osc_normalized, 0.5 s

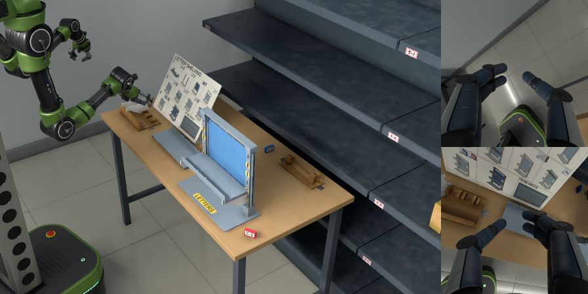R 595 -180 200, 65 -21 -73, 9 -93 35, 25, tips 0 -22 146, 12 21 147, -12 20 147. L 658 404 218, 10 53 -84, 61 -70 -37, 25, tips 0 22 146, 12 -20 146, -12 -20 146. Base. Camera -772 -1836 1421, 62 54 -57, 66 -75 0

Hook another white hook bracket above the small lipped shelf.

[-0.002, 0.002, -0.280, 0.000, 0.000, 0.000, 0.60, 0.000, 0.000, 0.000, 0.000, 0.000, 0.000, 0.000, 0.000, 0.000, 0.003, -0.002, -0.278, 0.000, 0.000, 0.000, 0.61, 0.000, 0.000, 0.000, 0.000, 0.000, 0.000, 0.000, 0.000, 0.000, 0.000, 0.000, 0.000]
